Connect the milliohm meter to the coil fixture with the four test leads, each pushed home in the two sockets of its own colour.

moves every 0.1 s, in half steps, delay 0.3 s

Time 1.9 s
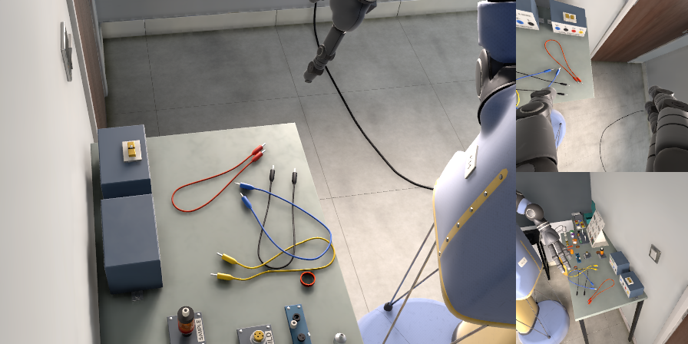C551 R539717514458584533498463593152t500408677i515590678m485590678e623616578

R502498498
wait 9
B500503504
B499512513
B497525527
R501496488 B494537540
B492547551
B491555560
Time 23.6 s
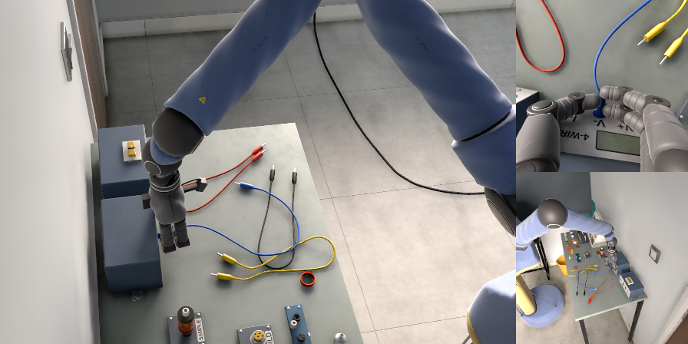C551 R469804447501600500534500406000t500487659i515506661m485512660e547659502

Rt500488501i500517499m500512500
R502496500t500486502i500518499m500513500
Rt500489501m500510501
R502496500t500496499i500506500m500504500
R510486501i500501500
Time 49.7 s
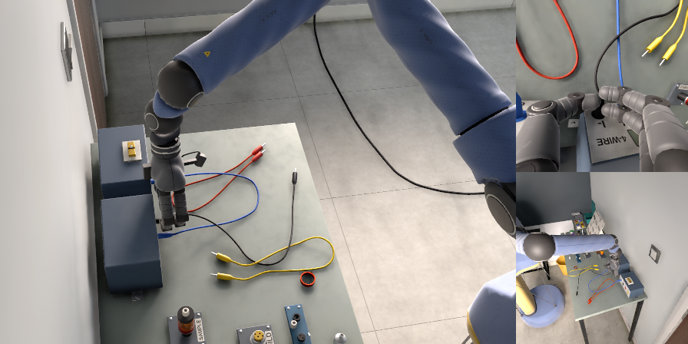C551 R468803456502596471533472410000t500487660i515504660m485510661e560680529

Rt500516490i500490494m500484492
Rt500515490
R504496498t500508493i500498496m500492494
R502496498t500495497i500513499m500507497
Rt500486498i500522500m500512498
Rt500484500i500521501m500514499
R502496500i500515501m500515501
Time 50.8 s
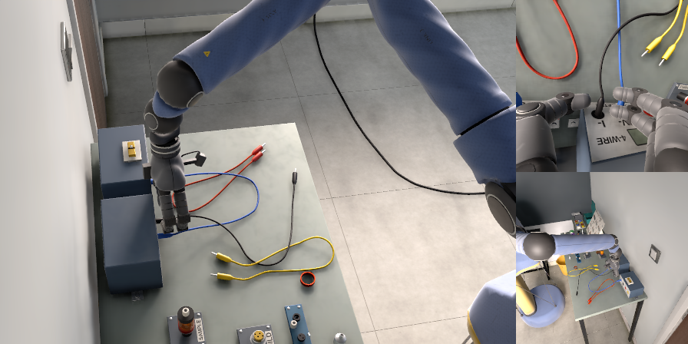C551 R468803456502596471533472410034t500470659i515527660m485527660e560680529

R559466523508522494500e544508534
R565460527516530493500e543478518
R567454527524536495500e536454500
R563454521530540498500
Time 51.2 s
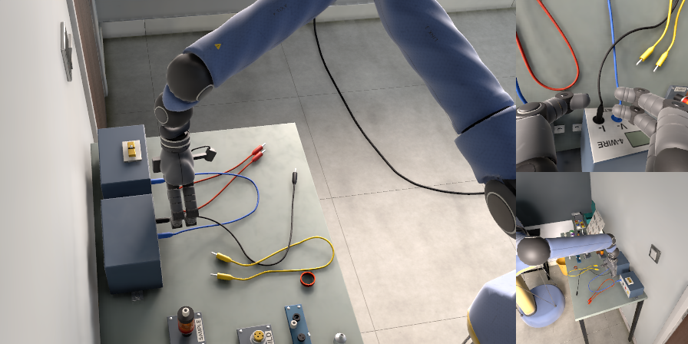C551 R477799460502596472524473407035t500470659i515528660m485528660e568683536

R557454519530542502500
R555456519526544507500
R557460521521546511500
R563470523513550509500e552466507
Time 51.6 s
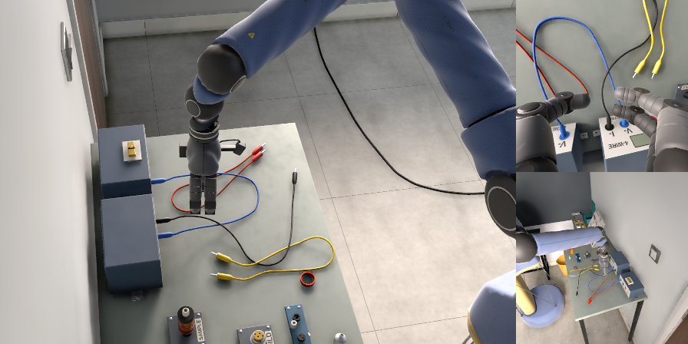C551 R489790465497599490496490401035t500470659i515528660m485528660e576672536

R569478526506556508500e564452501
R572484528500558504500e569466508
R572490530496560504500e569490522
R570494532494560502500
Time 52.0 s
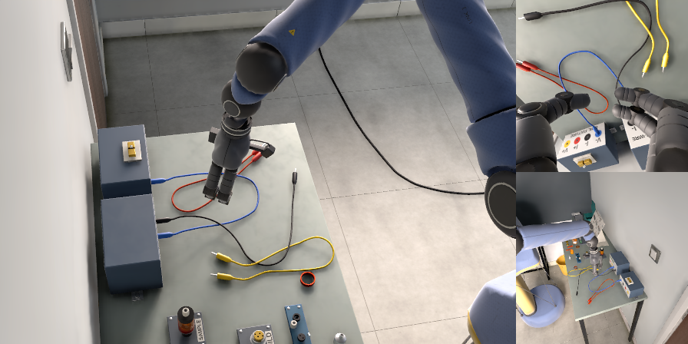C551 R502784471489599503460498408035t500470659i515528660m485528660e589664537

R570498532494560500500
R570500532496558496500
R570502534496558494500
R570508534494556492500
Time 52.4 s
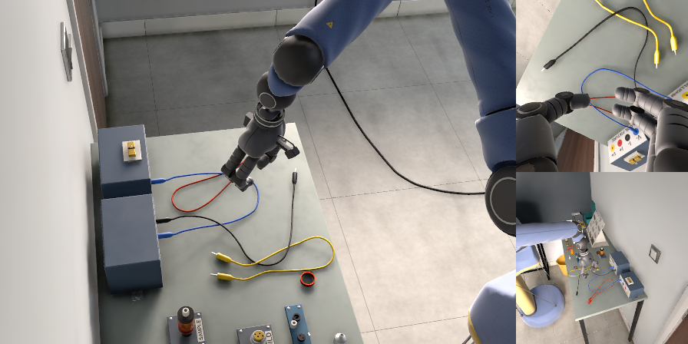C551 R516784478487599504425493434035t500470659i515528660m485528660e604662542

R568516537491556488500
R562536535491554488500
R552558529493550490500
R537572522496542492500e501548526
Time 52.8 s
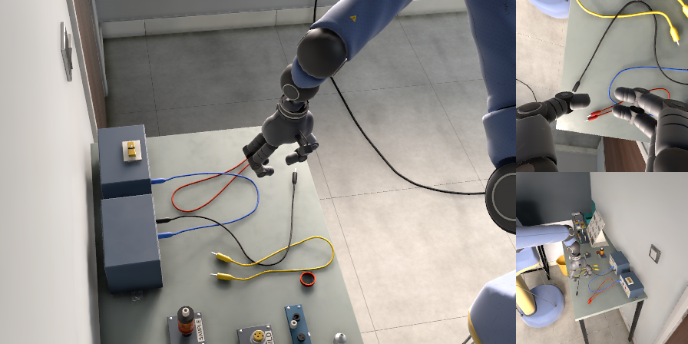C551 R531786486494600503404495471035t500470659i515528660m485528660e617662545

R523572515498534496500e491552526
R512558507500522498500
R506538502502512500500
R502520500
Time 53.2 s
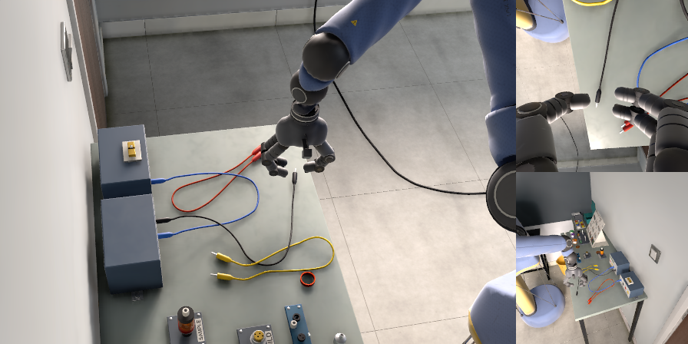C551 R539801491500600499400500503035t500470659i515528660m485528660e619669549

R502508498
R502502498500500500500
hold
hold
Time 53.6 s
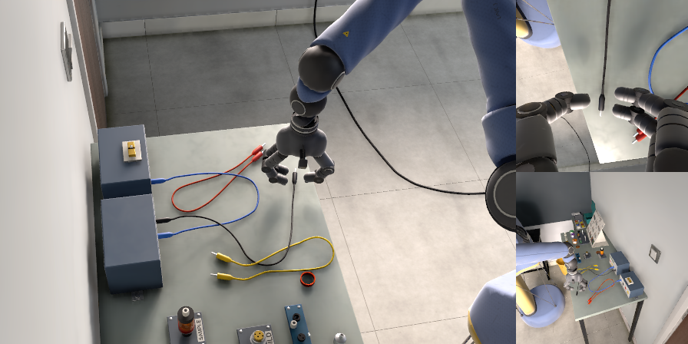C551 R539807491500600500400500508035t500470659i515528660m485528660e617672550

hold
R500504500500502500500t500507500i500495500m500495500
R500514500
R500522500498502500500i500495500m500495500
R500522500498502502500t500503500i500495500m500495500
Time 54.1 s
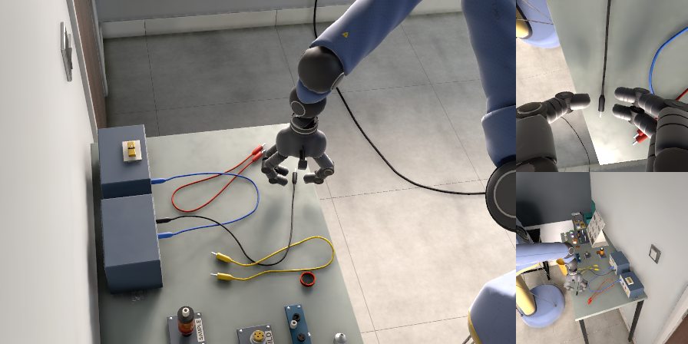C551 R539807491500600500400500509034t500471659i515528660m485527660e616673551

R502514500500502502500i500495500m500495500
R504506500t500502500i500495500m500495500
Rt500503500i500495500m500495500
Rt500504500i500495500m500495500
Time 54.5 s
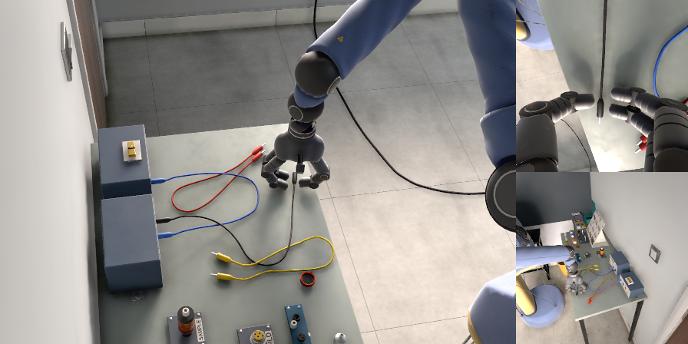C551 R539812492500600499401500510021t500478659i515521660m485521660e615675551

Rt500504500i500495500m500495500
Rt500504499i500495500m500495500
Rt500504499i500495500m500495500
Rt500504500i500495500m500495500
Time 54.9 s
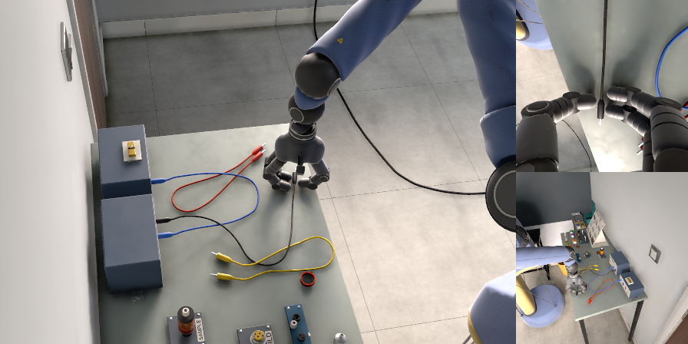C551 R539813492500600499401500510011t500481659i515515660m485515660e615675551

Rt500504500i500495500m500495500
Rt500500499i500499499m500499499
Rt500503498i500497498m500496498
Rt500504497i500497498
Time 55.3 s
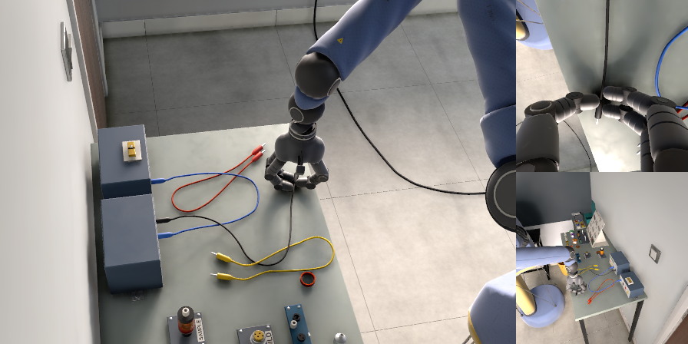C551 R539812492500600499401500510003t500485659i515510660m485511661e615675551

Rt500505498m500495498
Ri500497499
Rt500505498m500495498
Rt500506497i500497499m500494498
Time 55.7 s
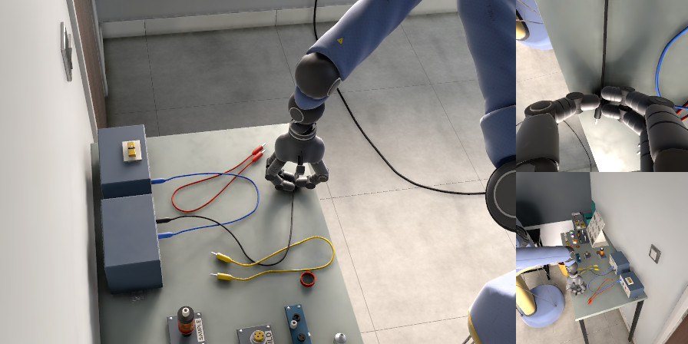C551 R539813492500600499401500510001t500485658i515508659m485510660e615675551

Ri500496498m500494497
R502496500t500507496m500493497
R502482500500498500500
R502466498500494500500
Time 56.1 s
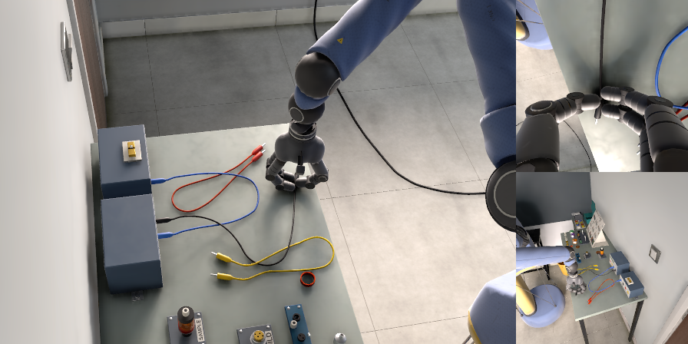C551 R539812492500600499401500510000t500486659i515507659m485510660e615675551

R500438498500482500500
R494418498500470500500
R482406499502456502500
R470410502504448504500
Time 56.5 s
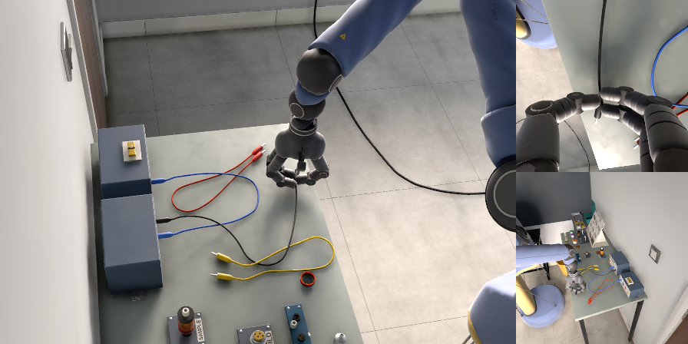C551 R539806492500600499400500504000t500486659i515506659m485510660e618672550

R452430502506442508500
R434454503509440510500
R424476504508438508500
R422486504508436506500
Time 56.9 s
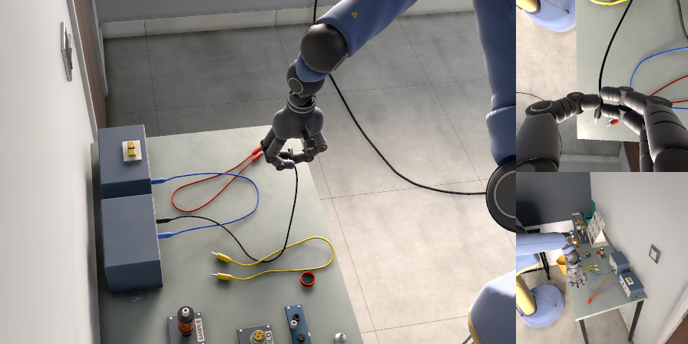C551 R533788492496600502405497469000t500486659i515506659m485510660e621664547

R422494506508436504500
R422496506506436502500
R422502508504436498500
R422504510502436496500e435510485
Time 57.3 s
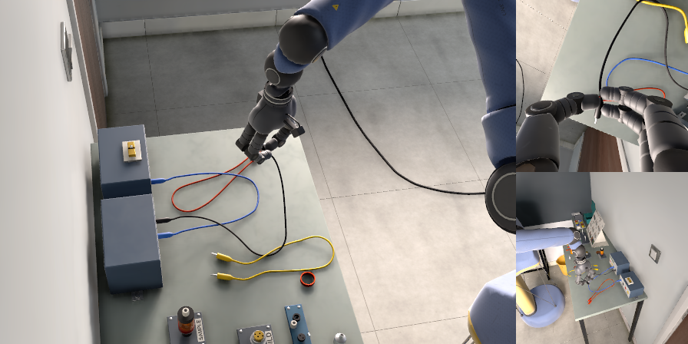C551 R516785494491600505429497429000t500486659i515506659m485510660e610665545

R424514510496438494500e435516485
R428520510487442491500
R436532509480448491500
R442540507474452493500
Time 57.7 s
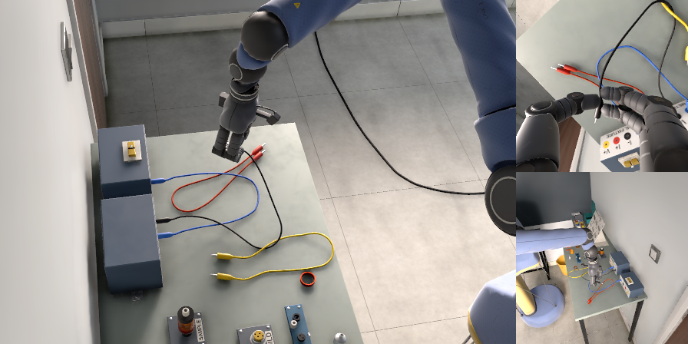C551 R499787496494600501469499405000t500486659i515506659m485510660e597666542

R440540501472454497500
R432534498472456501500
R430528494478462505500e438570501
R433522491484468507500e440584505
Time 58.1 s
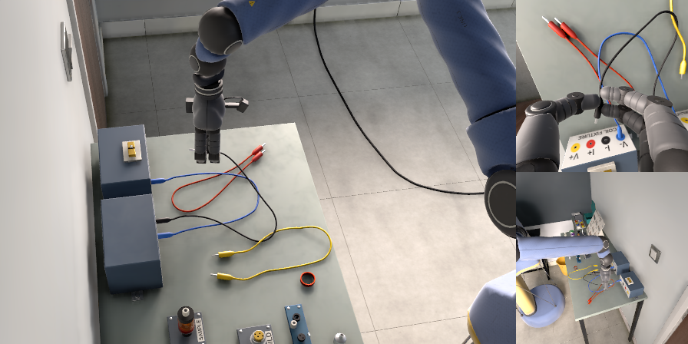C551 R485795497503598483504483402000t500486659i515506659m485510660e584676541

R448516493490480507500e452560498
R462512494496490504500e463528490
R480502495500496504500
R492498496500498502500
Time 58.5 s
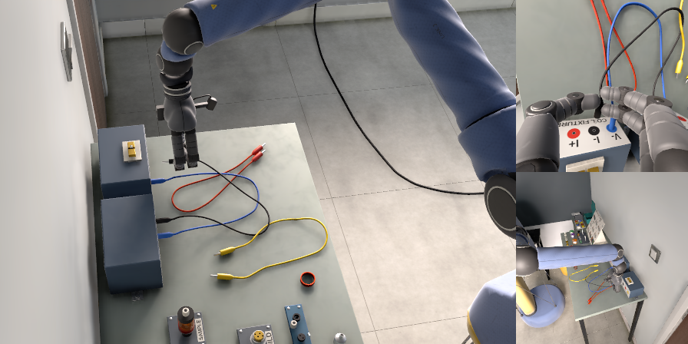C551 R471801495506596471527471408000t500486659i515506659m485510660e572688541

R498496498
R500498498500500502500
hold
hold
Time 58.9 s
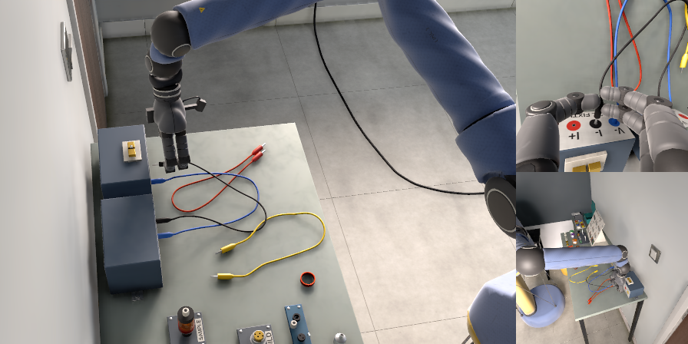C551 R468801495506596471530471409000t500486659i515506659m485510660e569689539

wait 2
R504498500
hold
R506498500
hold
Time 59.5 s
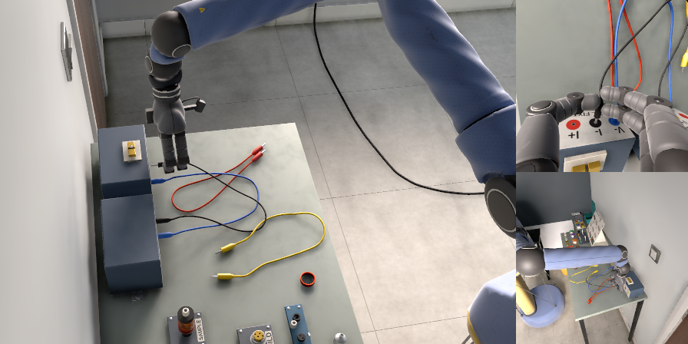C551 R467801494505596471530471409000t500486659i515506659m485510660e569689540

R504496500
hold
hold
R502500498500498502500
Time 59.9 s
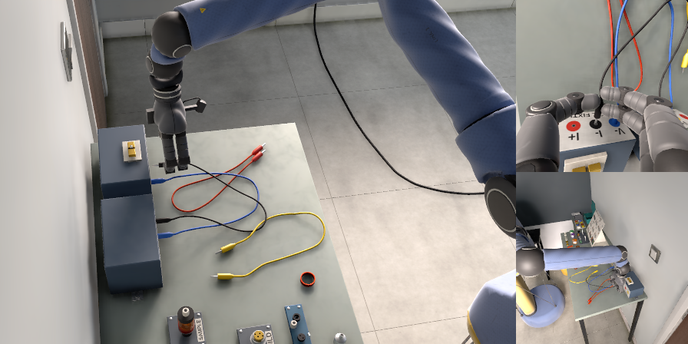C551 R468802495505596471530471409000t500486659i515506659m485510660e570689540

R500506496498494506500
R500508496498494506500
R500504498498496504500
R496498498
R494496496
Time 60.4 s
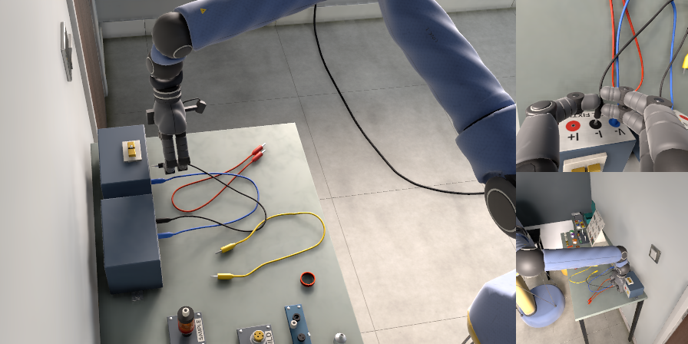C551 R467803494504596471533471410000t500486659i515506659m485510660e570691541

R492496496
R490496497
hold
R498496498
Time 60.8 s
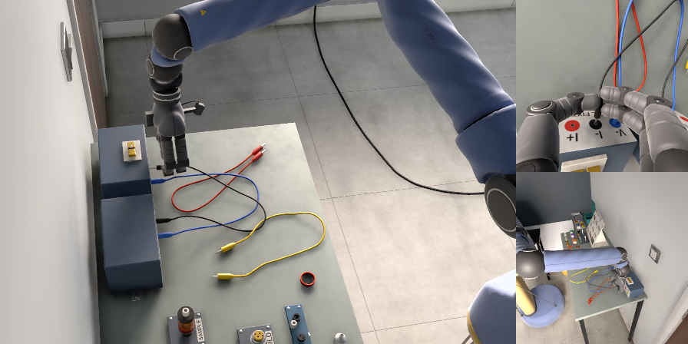C551 R466804494503595470534471411000t500486659i515506659m485510660e569691540

hold
hold
hold
Rt500512492i500493496m500489494
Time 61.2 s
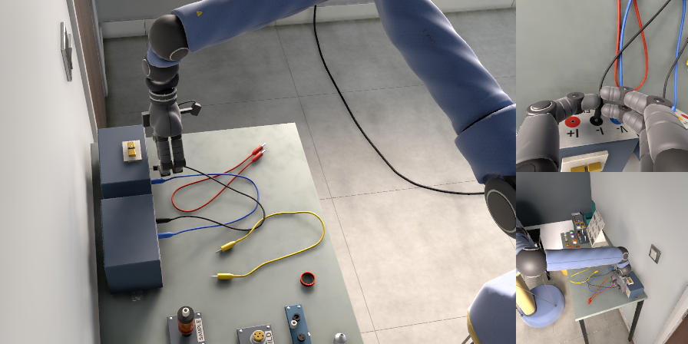C551 R464804494503595470534471411000t500486659i515506659m485510660e568691539

R502496498500502500500t500518488i500488493m500485491
Rm500484491
R500494498t500516489m500485492
R496494498i500491495
R494496498t500516489
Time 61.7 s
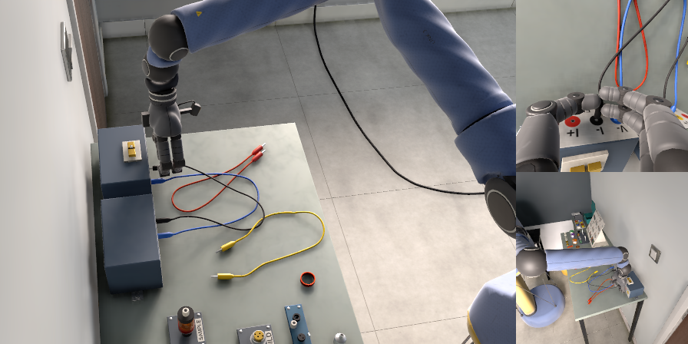C551 R464804494503595470533471410000t500487659i515504658m485510660e568691539

R494496498t500517489i500491494m500484492
R492494496t500516490i500492495m500485493
R488494497t500514492i500493496m500486494
R488494497t500511493i500495497m500488495
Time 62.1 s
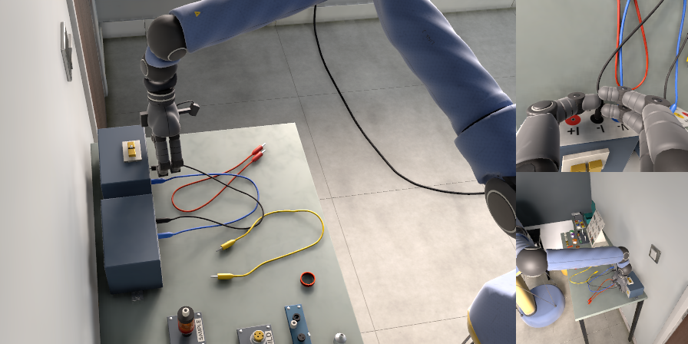C551 R463804493503595470533471410000t500487659i515504658m485510660e567690538

R486494497t500509494i500496498m500489496
R486494497t500507495i500497498m500491496
Rt500505497i500499499m500493497
hold
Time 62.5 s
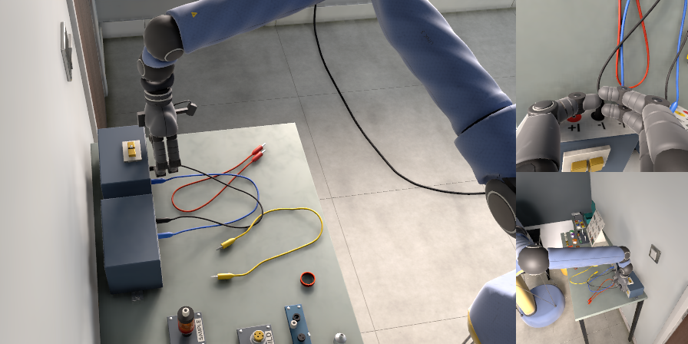C551 R462803493503595470533471410000t500487660i515504659m485510661e565690537

hold
R498494498
R508494498
R508496500500500500500t500507496i500496498m500491496
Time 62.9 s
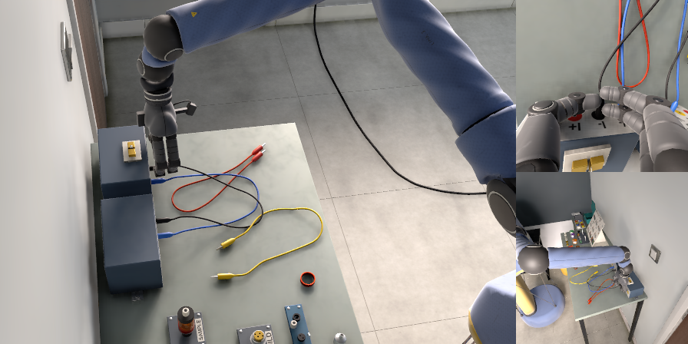C551 R461803493503595470533471410000t500487660i515506660m485511661e565690537

R508496500t500507495m500491496
Rt500508495i500495498
Rm500491496
hold
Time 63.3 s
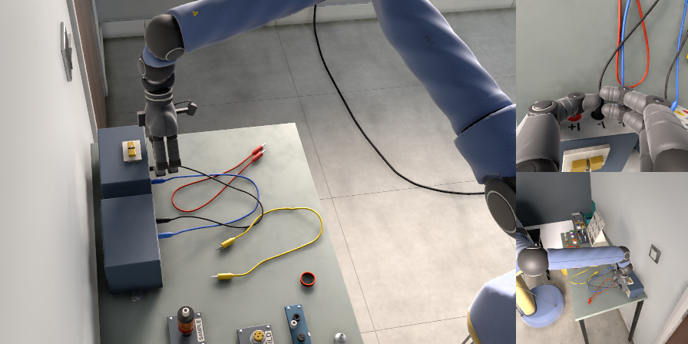C551 R462803493503595470533471410000t500487660i515506660m485510661e566690538

Rt500509494i500495497m500490495
hold
Rt500510493i500495496
hold
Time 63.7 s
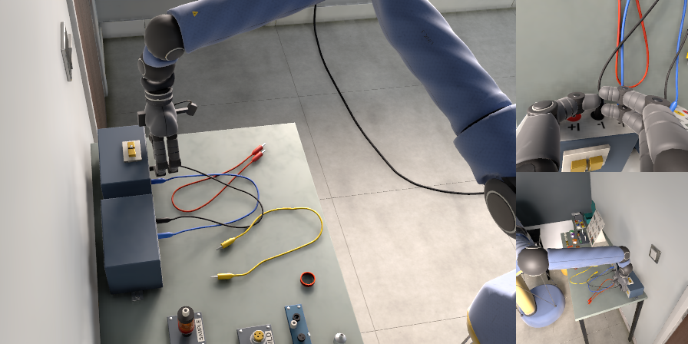C551 R462803493503595470533471410000t500487660i515505660m485510661e566690538

R504496498t500504496i500502499m500497497
Rt500492498i500515501m500510499
R502496498t500484500i500519500m500512498
R502496500t500482500i500521501m500519500
Rt500488500
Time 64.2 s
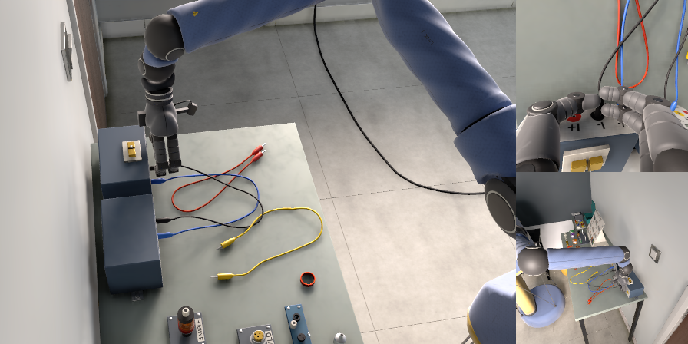C551 R462803493503595470533471410002t500485659i515508659m485511660e566690538

R504496500t500495499
R514490503500502500500m500503500
R527484511500506498500
R541476516504514496500e531484512
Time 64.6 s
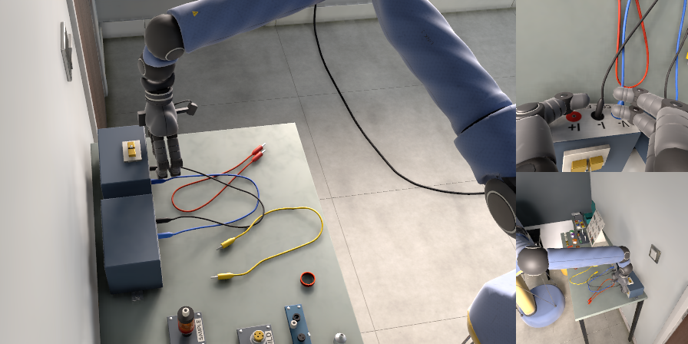C551 R462803493503595470533471410037t500469659i515528660m485529660e566690538

R551470519508524494500e536456504
R559462521514532491500e542446502
R563458521520542491500t500501500e542446500
R561458521526548493500e542442494
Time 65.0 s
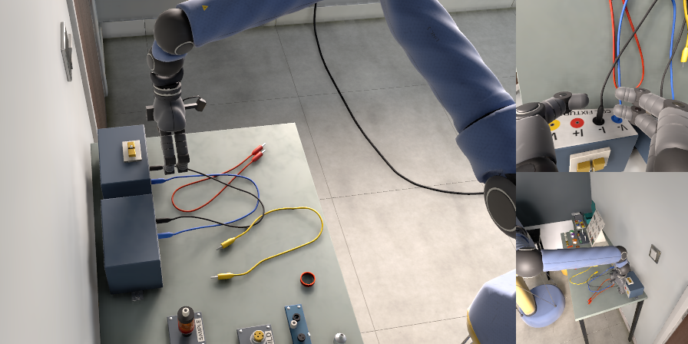C551 R469800497502596472523473407038t500468658i515529660m485529660e574686541

R555458517528550497500e538448492
R551462515526550501500e538462498
R549466515524552507500
R553474519518556507500
